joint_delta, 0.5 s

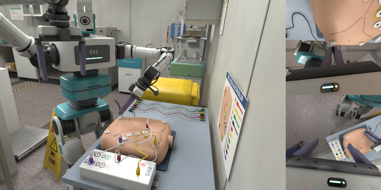R joints -22 137 47 107 135 -91 46, 370 -239 373, 0 0 -100, 0 100 0, 128. L joints 89 41 -102 109 120 -67 -76, 319 57 121, -40 -41 -82, 72 -70 0, 14. Torso joints 377. Base. Camera 1048 -482 538, -68 65 -34, 68 73 3

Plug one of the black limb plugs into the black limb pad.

L483497494493486509492487 B500500500
